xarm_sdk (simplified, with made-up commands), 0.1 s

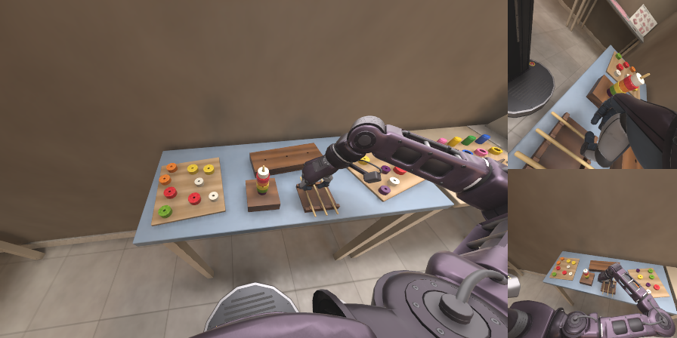R 363 -248 939, 4 -22 -97, 15 96 -22, 6, tips 14 26 90, 15 53 91, 5 36 63, -8 34 56, -18 33 50. Base. Camera 126 -19 1352, 64 -13 -76, -20 -98 0
arm.set_servo_cartesian([363.5, -247.9, 939.2, -167.5, 4.0, 171.9])
arm.set_gripper_position(63)
arm.move_thumb(14.3, 25.9, 90.2)
arm.move_index(14.9, 52.8, 91.4)
arm.move_middle(5.1, 36.3, 62.7)
arm.move_ring(-8.5, 33.8, 55.8)
arm.move_little(-17.6, 32.6, 49.7)
base.move(0.0, 0.0, 0.0)

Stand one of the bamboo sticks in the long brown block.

arm.set_servo_cartesian([351.9, -244.8, 940.3, -168.5, 0.5, 172.4])
arm.set_gripper_position(61)
arm.move_thumb(14.2, 25.8, 90.1)
arm.move_index(15.0, 53.2, 91.2)
arm.move_middle(5.8, 36.4, 62.4)
arm.move_ring(-8.5, 33.9, 55.9)
arm.move_little(-17.3, 32.6, 49.6)
base.move(-0.1, 0.0, 0.0)
